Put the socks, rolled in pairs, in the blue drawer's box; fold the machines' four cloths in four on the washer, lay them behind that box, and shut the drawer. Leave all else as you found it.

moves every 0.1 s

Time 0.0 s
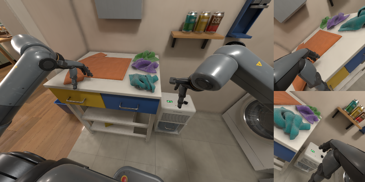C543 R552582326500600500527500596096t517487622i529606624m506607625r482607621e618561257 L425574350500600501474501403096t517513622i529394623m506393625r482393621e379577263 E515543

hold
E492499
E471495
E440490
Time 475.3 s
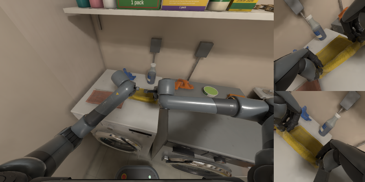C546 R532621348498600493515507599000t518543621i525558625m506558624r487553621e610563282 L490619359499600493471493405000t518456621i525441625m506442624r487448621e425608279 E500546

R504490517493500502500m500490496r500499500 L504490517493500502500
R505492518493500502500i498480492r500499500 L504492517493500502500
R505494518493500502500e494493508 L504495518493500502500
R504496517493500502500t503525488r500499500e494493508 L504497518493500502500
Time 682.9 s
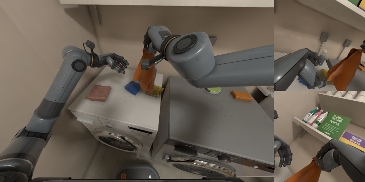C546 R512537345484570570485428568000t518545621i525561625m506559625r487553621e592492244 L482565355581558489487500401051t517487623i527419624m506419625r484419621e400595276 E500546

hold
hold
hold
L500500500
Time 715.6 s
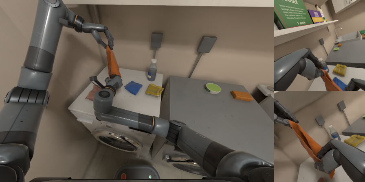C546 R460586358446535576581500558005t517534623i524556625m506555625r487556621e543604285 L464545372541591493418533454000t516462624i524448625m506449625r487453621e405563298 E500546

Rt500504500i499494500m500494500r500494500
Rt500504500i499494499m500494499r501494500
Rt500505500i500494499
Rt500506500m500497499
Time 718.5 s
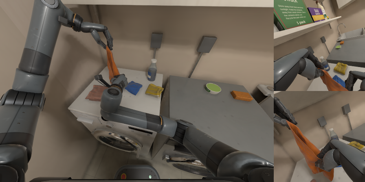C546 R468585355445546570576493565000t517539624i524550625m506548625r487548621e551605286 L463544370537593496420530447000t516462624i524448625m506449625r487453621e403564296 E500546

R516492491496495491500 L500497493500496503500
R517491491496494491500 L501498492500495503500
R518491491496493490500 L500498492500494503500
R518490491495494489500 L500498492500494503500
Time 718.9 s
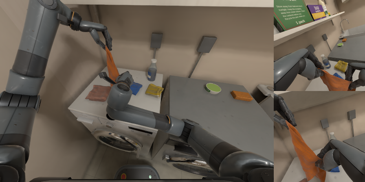C546 R475581350446558561568487572000t516539624i524550625m506548625r487548621e557604287 L463544366533594499424526441000t516462624i524448625m506449625r487453621e400564294 E500546

R518489491495494489500e514493506 L501498492500494503500
R518489490495493489500 L501499491500494503500
R519488491495493489500 L501500490500494504500
R519488491495493489500 L501501489500493504500
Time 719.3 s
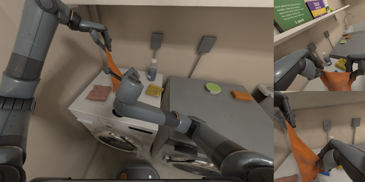C546 R483577346451571551557483580000t516540624i524550625m506549625r487548621e563602289 L463544362528596502428522434000t516462624i524448625m506449625r487453621e397564291 E500546

R519488491495493488500 L501502490500493504500
R519489490495493488500 L502503489500494503500
R518489491495493488500 L502505489500494503500e491497492
R517490492495492488500 L502506489500493504500e491496492
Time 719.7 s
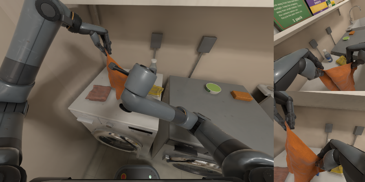C546 R492572342460583540545480587000t516540623i524550625m506549625r487548621e567598291 L464545358523597505434519427000t516462624i524448625m506449625r487453621e393563288 E500546

R517491491495492488500 L503507489499493504500
R517492492495493489500e512485508 L503509489499494504500
R515493493495493489500e526469514 L503511489500494504500
R515495493495493489500e534460514 L504512489500494503500
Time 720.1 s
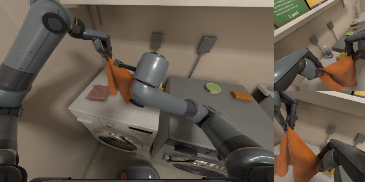C546 R499569338471591529531480593000t516540623i524550625m506549625r487548621e574590295 L465550353516598507441515421000t516462624i524448625m506449625r487453621e390563285 E500546

R516496492495494489500e530463509 L505513489500494503500
R515496493495494489500e524470505 L505514488500494504500
R512497494495494490500e519475503 L504515489500494503500
R511498494495494491500e514477502 L504516490500495503500
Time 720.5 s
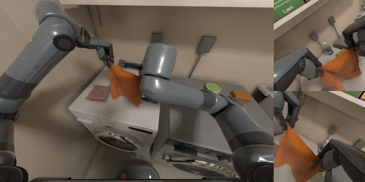C546 R506569335483597520520483597000t516540623i524550625m506549625r487548621e585576298 L467556348511599508448513416000t516462624i524448625m506449625r487453621e388564282 E500546

R510499494496494491500e514481500 L505515490500495503500
R510499495496494491500e510484500 L505515490500495503500
R509499496496495492500e508486500 L505514491500495503500
R507500496497496493500e507487500 L505513492500496502500
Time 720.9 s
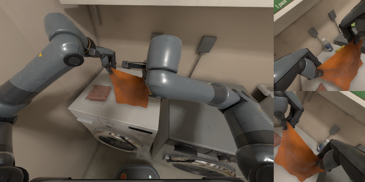C546 R510568333493599514511487599000t516540623i524550625m506549625r487548621e590569298 L469562345506599509453511412000t516462624i524448625m506449625r487453621e387565280 E500546

R506500496497496494500e507488499 L504512493500497502500
R505501497497496494500e506491499 L504511493500497502500
R503500498
L501502499
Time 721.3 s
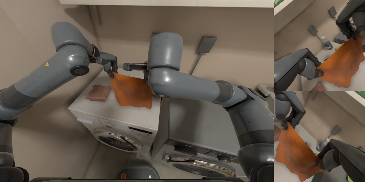C546 R512569331500599510505490599000t516540623i524549625m506549625r487548621e592565298 L470566342504599509457510411000t516462624i524448625m506449625r487453621e387566280 E500546

hold
hold
hold
hold
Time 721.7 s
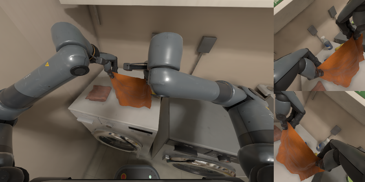C546 R512569331500599510505490599000t516540623i524549625m506549625r487548621e592565297 L470567342504599509456510411000t516462624i524448625m506449625r487453621e387566280 E500546

hold
hold
hold
hold
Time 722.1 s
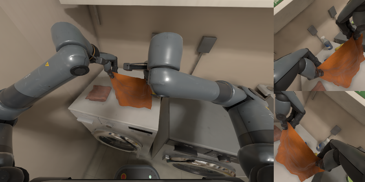C546 R512569331500599510505490599000t516540623i524549625m506549625r487548621e592565297 L470567342504599509456510411000t516462624i524448625m506449625r487453621e387566280 E500546

hold
hold
hold
hold
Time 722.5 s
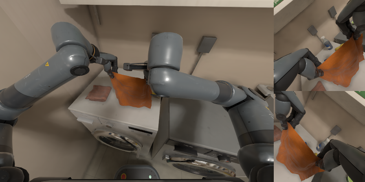C546 R512569331500599510505490599000t516540623i524549625m506549625r487548621e592565298 L470567342504599509456510411000t516462624i524448625m506449625r487453621e387566280 E500546

hold
hold
hold
hold
hold
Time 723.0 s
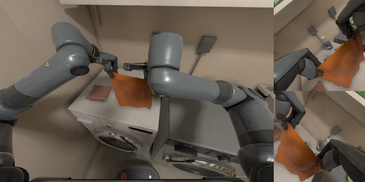C546 R512569331500599510505490599000t516540623i524549625m506549625r487548621e592565298 L470567342504599509456510411000t516462624i524448625m506449625r487453621e387566280 E500546

hold
hold
hold
R500499500
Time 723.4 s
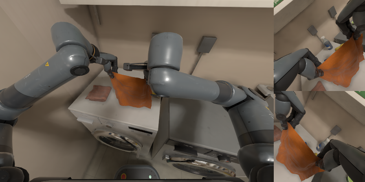C546 R512569331500599510505490599000t516540623i524549625m506549625r487548621e592565298 L470567342504599509456510411000t516462624i524448625m506449625r487453621e387566280 E500546

R500495500e500495500 L500495500e500497500
R500488500e500487500 L500487500e500489500
R500480500e500480500 L500480499e500481500
R500477499e500478500 L500477499e500478500
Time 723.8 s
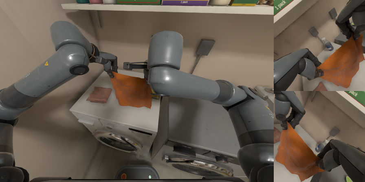C546 R512568331500599510505490599000t516540623i524549625m506549625r487548621e592565298 L470566342504599509456510411000t516462624i524448625m506449625r487453621e387566280 E500546

R500478499e500478500 L500478499e500478500
R500483500e501482499 L500483500e500482499
R500491500e501490499 L500491500e500490500
R500498500
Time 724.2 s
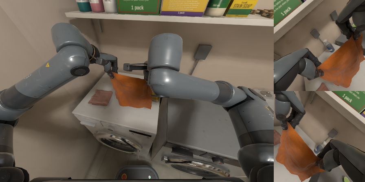C546 R512569331500599510505490599000t516540623i524549625m506549625r487548621e592565298 L470567342504600509456510411000t516462624i524448625m506449625r487453621e387567280 E500546

hold
hold
hold
hold
hold
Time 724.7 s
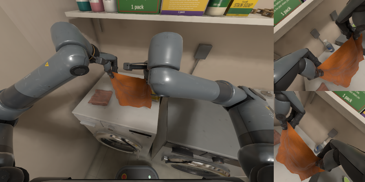C546 R512568331500599510505490599000t516540623i524549625m506549625r487548621e592565298 L470566342504599509456510411000t516462624i524448625m506449625r487453621e387567280 E500546

hold
hold
hold
hold
hold
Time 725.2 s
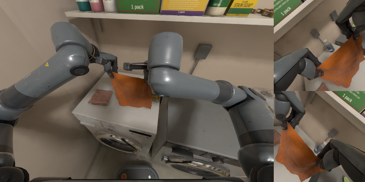C546 R512569331500599510505490599000t516540623i524549625m506549625r487548621e592565298 L470566342504599509456510411000t516462624i524448625m506449625r487453621e387567280 E500546

hold
hold
hold
R498503497499500500500 L497503496499501500500
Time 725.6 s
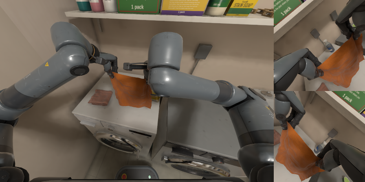C546 R512569331500599510505490599000t516540623i524549625m506549625r487548621e592565297 L470567342504600509456510411000t516462624i524448625m506449625r487453621e387567280 E500546

R495506495498500500500e497498502 L494506492498501500500
R493507494498500500500e498497502 L492507490498502501500
R493507494498500500500e497498502 L492507490498502501500
R494507494498500500500e497499502 L493508490498502501500
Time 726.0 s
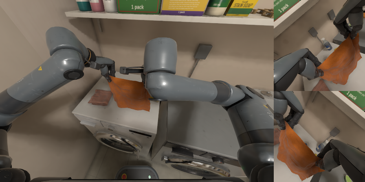C546 R509572329500600507505493600000t516540623i524549625m506549625r487548621e591564298 L467570338503600506454507412000t516462624i524448625m506449625r487453621e384568275 E500546

R494508494497500500500e498499502 L494508490498502501500
R494507494497500500500e495499503 L493507490498502501500
R494507494498500500500e497499502 L492507490498502501500
R494507494498500500500e497497502 L493508490497502501500
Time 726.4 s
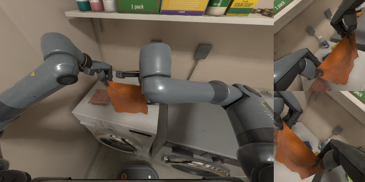C546 R507575326500600504505496600000t516540623i524550625m506549625r487548621e589564299 L463573333502600503451504413000t516462624i524448625m506449625r487453621e382569270 E500546

R494507494498500500500e498495502 L493507491497502501500
R495508495498500500500e500495501 L494508492498502501500
R496508497498500500500e500494501 L495509494499502501500
R497509498e502495500 L497509497499501501500
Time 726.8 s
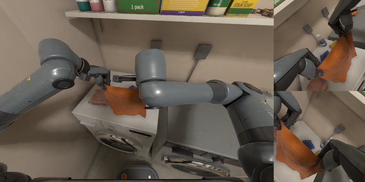C546 R504579324500600501505499600000t516540623i524550625m506549625r487548621e589561300 L461577330501600500448501414000t516462624i524448625m506449625r487453621e380570266 E500546

R499510501499500500500e505495498 L499510501
R500510503e505494498 L501510505
R502511505e506496497 L502511508
R502510508e505499497 L503510511
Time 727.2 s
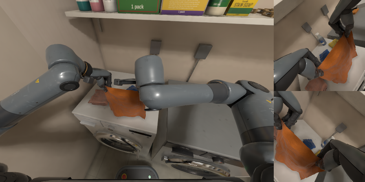C546 R505583326501600500505500600000t516540623i524550625m506549625r487548621e591560299 L461582333500600500448500414000t516462624i524448625m506449625r487453621e380572266 E500546

R503509510e507501496 L503509513
R503509511 L503509515
R503509512 L504509516
R503508512 L505508516
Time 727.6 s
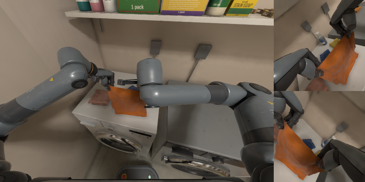C546 R506588331500600500505500600000t516540623i524550625m506549625r487548621e593561298 L463586339500600499448500414000t516462624i524448625m506449625r487453621e382573269 E500546

R503508512 L504509516
R504509512 L504509516
R504510513 L504510516
R504512514 L504512516
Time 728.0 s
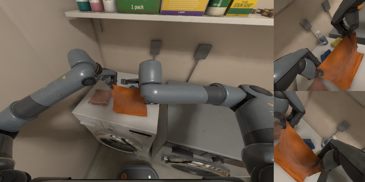C546 R507592336501600500505500600000t516540623i524550625m506549625r487548621e595562297 L465590347500600499448500414000t516462624i524448625m506449625r487453621e385575273 E500546

R504513515 L504514516
R504514516 L505514517
R504515517 L504514517
R504515516500500501500 L504515516
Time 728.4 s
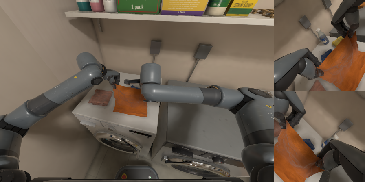C546 R509598343501600500505500600000t516540623i524550625m506549625r487548621e595564295 L467597354500600499448500414000t516462624i524448625m506449625r487453621e389578277 E500546

R503515515 L504516516
R503516515 L505516515
R503516515 L504516515
R504516514 L503516514
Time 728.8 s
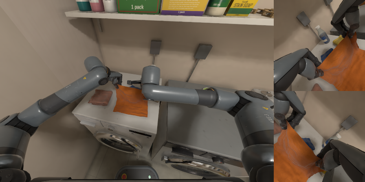C546 R511605350500600500505500600000t516540623i524550625m506549625r487548621e596567295 L468604361500600499448500414000t516462624i524448625m506449625r487453621e393581280 E500546

R504516514 L503516514
R504516514 L504516513
R503515513 L503515512
R502509507 L502509507
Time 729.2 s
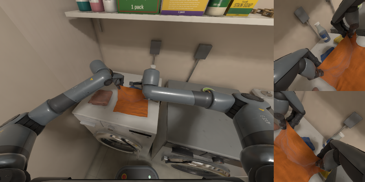C546 R512612356500600500505500600000t516540623i524550625m506549625r487548621e595569294 L470610366500600499448499414000t516462624i524448625m506449625r487453621e396583282 E500546

L501503502
hold
hold
R500500500
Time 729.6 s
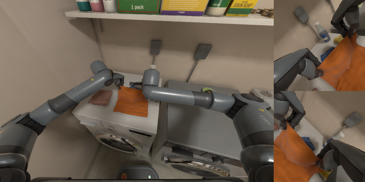C546 R512612356500600500505500600000t516540623i524550625m506549625r487548621e595570294 L470611367500600500448500414000t516462624i524448625m506449625r487453621e397584282 E500546

hold
hold
R499500500
hold
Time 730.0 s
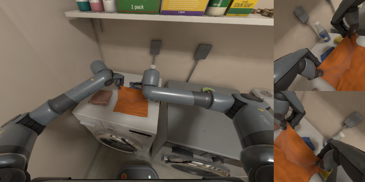C546 R512613356500600500505500600000t516540623i524550625m506549625r487548621e595570294 L470611367500600500448500414000t516462624i524448625m506449625r487453621e397584282 E500546

R500500500
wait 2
Le503506499
Le511518498
Le518526497
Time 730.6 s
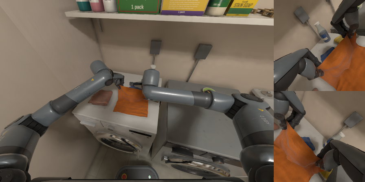C546 R512613356500600500505500600000t516540623i524550625m506549625r487548621e595570294 L470610367500600500448500414000t516462624i524448625m506449625r487453621e399587282 E500546

L500500500e521528496
Le524527496
Le525525496
Le517516498
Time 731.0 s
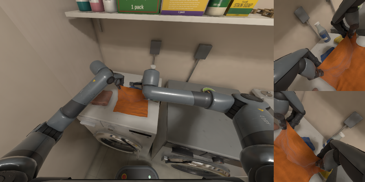C546 R512613356500600500505500600000t516540623i524550625m506549625r487548621e595570294 L470611367500600500448500414000t516462624i524448625m506449625r487453621e409599280 E500546

R500500500
hold
hold
hold
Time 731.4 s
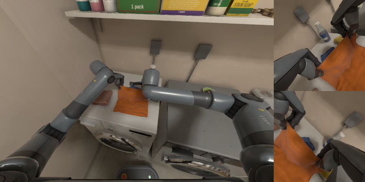C546 R512612356500600500505500600000t516540623i524550625m506549625r487548621e595570294 L470610367500600500449500414000t516462624i524448625m506449625r487453621e410600280 E500546

R500502494504500500500 L499501493503500498500
R499504489507499500500 L498503486507499496500
R498504486509499499500 L497503483508498496500
R498503485509499499500 L496503483507497496500
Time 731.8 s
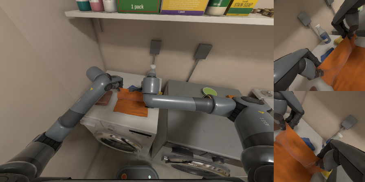C546 R512614352501599511504489599000t516540623i524549625m506549625r487548621e597572292 L469611361505599509450510414000t516462624i524448625m506449625r487453621e407604272 E500546

R498505486508499500500 L496505484507498496500
R498506487508500500500 L497506484508498496500
R498508487509500500500 L497508484508499495500
R498509486509500500500 L497509483507500495500
